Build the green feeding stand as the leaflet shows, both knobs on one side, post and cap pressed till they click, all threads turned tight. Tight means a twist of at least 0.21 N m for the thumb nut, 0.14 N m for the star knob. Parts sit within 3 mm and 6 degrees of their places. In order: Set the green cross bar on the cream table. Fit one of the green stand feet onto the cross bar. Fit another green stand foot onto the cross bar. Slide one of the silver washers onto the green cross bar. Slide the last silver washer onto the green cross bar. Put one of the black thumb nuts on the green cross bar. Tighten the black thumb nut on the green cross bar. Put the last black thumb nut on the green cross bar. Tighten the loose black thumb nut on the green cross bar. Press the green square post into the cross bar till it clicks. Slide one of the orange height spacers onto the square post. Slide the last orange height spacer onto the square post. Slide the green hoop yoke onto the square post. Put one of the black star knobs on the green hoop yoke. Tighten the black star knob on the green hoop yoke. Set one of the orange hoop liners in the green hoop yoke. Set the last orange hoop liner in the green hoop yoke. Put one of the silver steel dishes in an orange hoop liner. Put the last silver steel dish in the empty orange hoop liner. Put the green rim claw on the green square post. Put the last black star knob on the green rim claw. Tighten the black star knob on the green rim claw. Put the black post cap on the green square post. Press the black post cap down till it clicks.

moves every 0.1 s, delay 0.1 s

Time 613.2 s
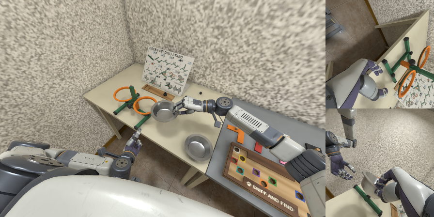C549 R512607342433573513428432514001t515538624i523554626m507554625r490543556l478541551e608585269 L461636323537500593539409484046t515483625i524423626m507423625r491460566l478461560e379597280 E517550

R472466522500501500500
R464479528500501500500
R459491531e464494532
R459505530500501501500e460500529
R462518528
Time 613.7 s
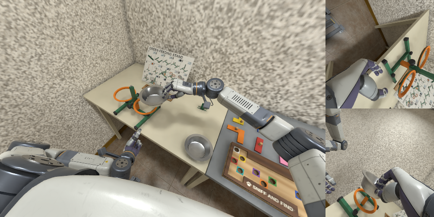C549 R494595355433573514429432515001t515538624i523554626m507554625r490543556l478541551e592580285 L461636323537500593539409484046t515483625i524423626m507423625r491460566l478461560e379597280 E517550

R470528523500502500500
R481531515
R491531507
R497529502
R500524500501501500500e494511496
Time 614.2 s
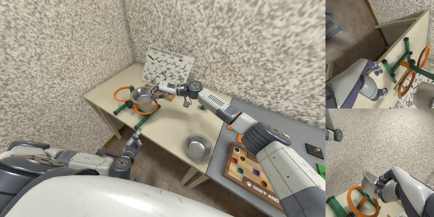C549 R482609364433573514429432517001t515538624i523554626m507554625r490543556l478541551e577588289 L461635323537500593539409484046t515483625i524423626m507423625r491460566l478461560e379596280 E517550

R500518500
R500511500
hold
hold
hold
